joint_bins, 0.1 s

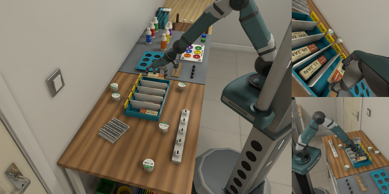R joints -34 29 116 -2 -15, 504 309 91, 10 -12 -99, 69 72 -2, 58, tips 16 6 125, 21 42 64, 4 116 123. Torso joints 667. Base. Camera -370 969 866, 63 -41 -65, -55 -83 -1

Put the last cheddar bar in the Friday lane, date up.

128 128 128 128 128 114 128 128 128 128 128 128 128 128 128 128 128 128 128
